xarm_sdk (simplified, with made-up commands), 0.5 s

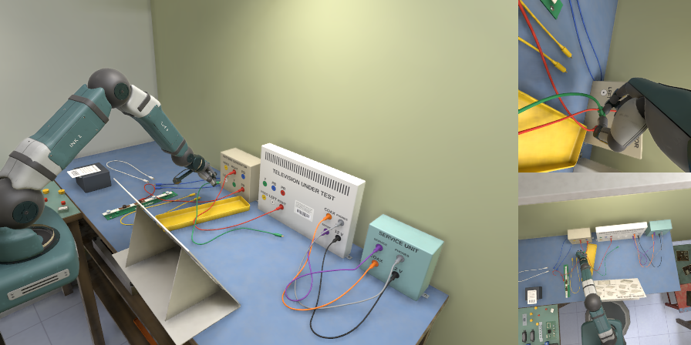R 718 158 101, 52 -36 -78, 57 82 0, 0, tips 18 35 106, 19 56 108, 6 45 62. Base. Camera 13 -795 720, 63 64 -43, 73 -68 5
arm.set_servo_cartesian([717.9, 157.9, 100.9, 179.8, 39.2, 144.8])
arm.set_gripper_position(3)
arm.move_thumb(17.5, 35.1, 105.9)
arm.move_index(19.1, 56.3, 107.9)
arm.move_middle(6.2, 44.7, 62.3)
base.move(0.0, 0.0, 0.0)

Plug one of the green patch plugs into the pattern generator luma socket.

arm.set_servo_cartesian([707.2, 242.5, 83.6, 180.1, 39.2, 151.8])
arm.set_gripper_position(5)
arm.move_thumb(17.7, 39.8, 103.8)
arm.move_index(19.7, 51.0, 105.0)
arm.move_middle(6.3, 44.5, 62.4)
